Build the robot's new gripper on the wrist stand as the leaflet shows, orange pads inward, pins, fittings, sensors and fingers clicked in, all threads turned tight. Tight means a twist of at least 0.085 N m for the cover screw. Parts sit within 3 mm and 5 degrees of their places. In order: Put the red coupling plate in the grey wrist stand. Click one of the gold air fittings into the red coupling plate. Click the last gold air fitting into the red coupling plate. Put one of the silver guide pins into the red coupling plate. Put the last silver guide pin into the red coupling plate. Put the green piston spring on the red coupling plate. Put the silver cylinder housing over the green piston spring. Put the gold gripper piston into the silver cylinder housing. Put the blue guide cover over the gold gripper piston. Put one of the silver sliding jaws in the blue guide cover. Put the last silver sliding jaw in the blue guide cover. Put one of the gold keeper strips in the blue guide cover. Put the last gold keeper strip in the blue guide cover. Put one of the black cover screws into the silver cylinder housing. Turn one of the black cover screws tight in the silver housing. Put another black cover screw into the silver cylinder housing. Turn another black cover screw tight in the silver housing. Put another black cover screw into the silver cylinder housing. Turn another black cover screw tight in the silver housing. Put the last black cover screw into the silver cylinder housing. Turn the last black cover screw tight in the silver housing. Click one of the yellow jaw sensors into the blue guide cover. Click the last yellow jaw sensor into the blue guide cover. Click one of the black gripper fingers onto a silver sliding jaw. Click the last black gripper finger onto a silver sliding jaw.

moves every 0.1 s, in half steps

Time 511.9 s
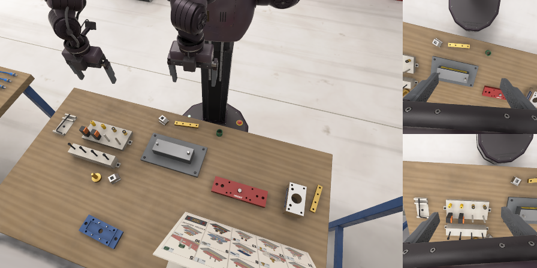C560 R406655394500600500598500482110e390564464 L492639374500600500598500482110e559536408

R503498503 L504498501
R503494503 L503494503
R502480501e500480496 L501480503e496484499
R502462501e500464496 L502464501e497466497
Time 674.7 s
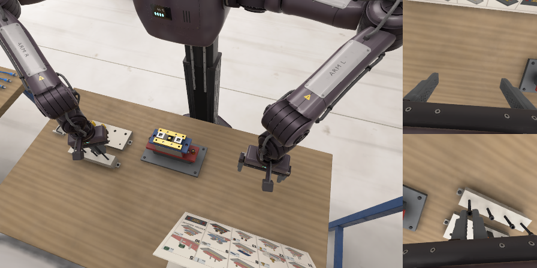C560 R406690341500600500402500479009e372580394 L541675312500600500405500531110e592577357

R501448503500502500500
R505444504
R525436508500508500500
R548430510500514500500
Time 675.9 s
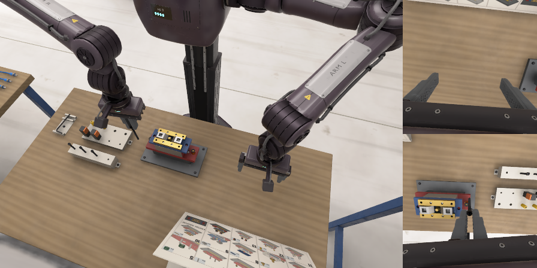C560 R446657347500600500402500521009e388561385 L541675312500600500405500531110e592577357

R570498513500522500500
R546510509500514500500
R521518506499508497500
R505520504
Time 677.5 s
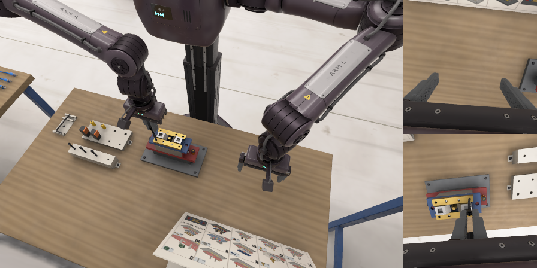C560 R458664349500600500406500533009e396566378 L541676312500600500405500531110e592577357

hold
hold
R499508504
R499516502
R499518502
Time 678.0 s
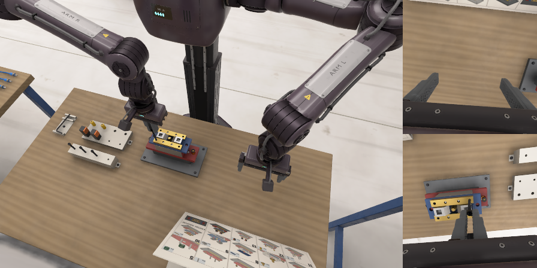C560 R458666349500600500406500533009e396567377 L541676312500600500405500531110e592577357

R499518502
R499516504
R499512504
R499506504
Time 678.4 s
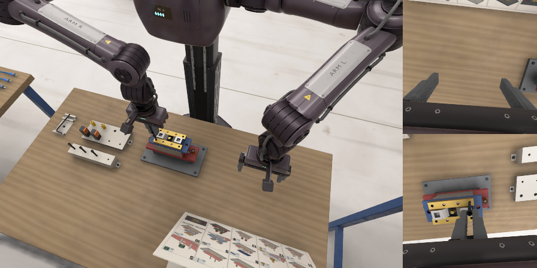C560 R458670349500600500406500533009e397569377 L541676312500600500405500531110e592577357

hold
hold
R499514502
R497528501
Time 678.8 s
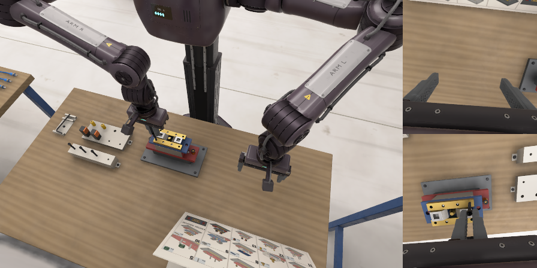C560 R458673349500600500406500533009e397570376 L541676312500600500405500531110e592577357

R499534504
R499534504
R499528502
R499518504
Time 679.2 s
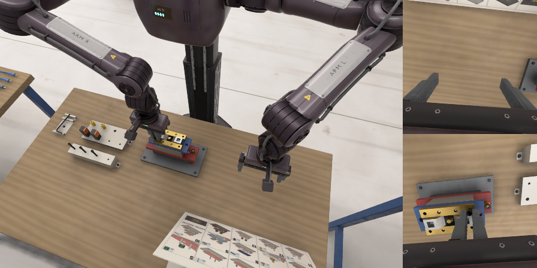C560 R458680348500600500406500533009e398575375 L541676312500600500405500531110e592577357

R499512504
R499514504e510504495
R499516504
hold
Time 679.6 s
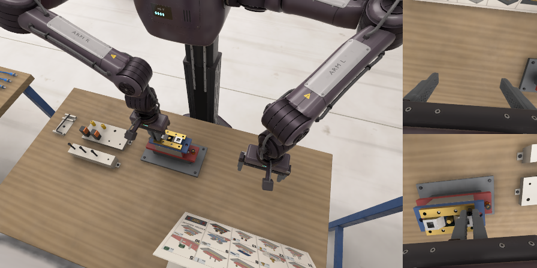C560 R458680348500600499406500533009e398574375 L541675313500600500405500531110e592577357

hold
R499506504
R499498504
R499496504
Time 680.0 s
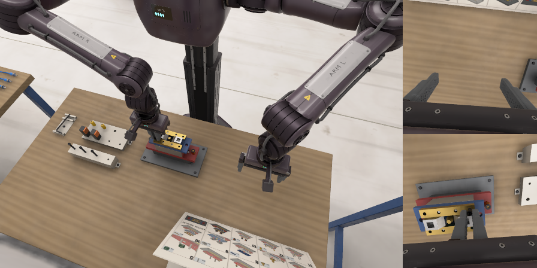C560 R458680348500600500406500533009e398574375 L541676312500600500405500531110e592577357

hold
R498498506
R498502506
R499506504
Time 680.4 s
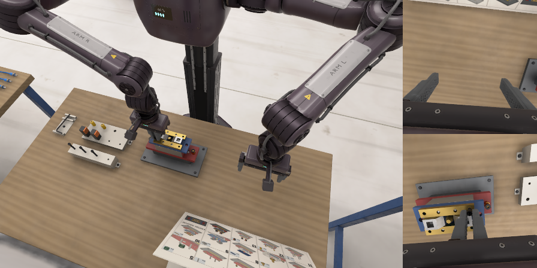C560 R458680349500600500406500533009e398574375 L541675312500600500405500531110e592577357

R499506504
hold
R499508504
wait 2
R499502504
R499496504
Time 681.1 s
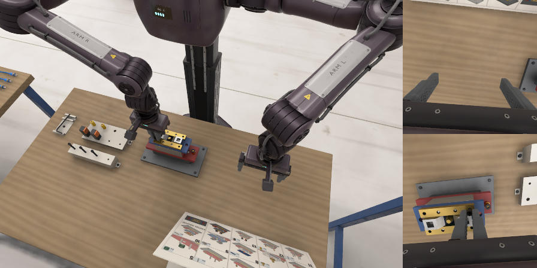C560 R458680349500600500406500533009e398574375 L541676312500600500405500531110e592577357

hold
hold
R498500506
R498504506
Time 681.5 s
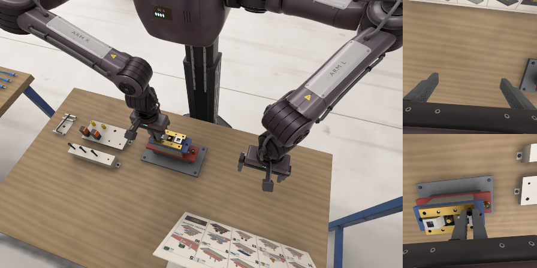C560 R458679349500600500406500533009e398574375 L541676312500600500405500531110e592577357

R499506504
R499506504
R499508504
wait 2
R499502504
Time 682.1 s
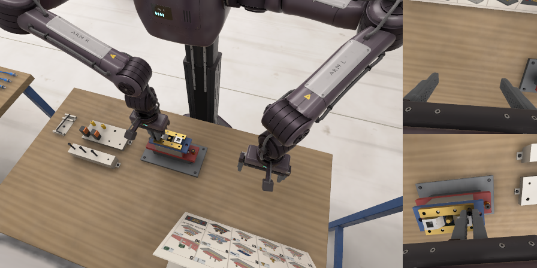C560 R458680349500600500406500533009e398574375 L541676312500600500405500531110e592577357

R499496504
R499496502
R500496500
R500500500
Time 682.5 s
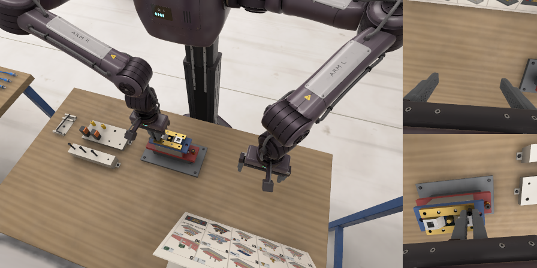C560 R458679348500600500406500533009e398574375 L541676312500600500405500531110e592577357

R499504502
R499506502
R499506502
R499508502
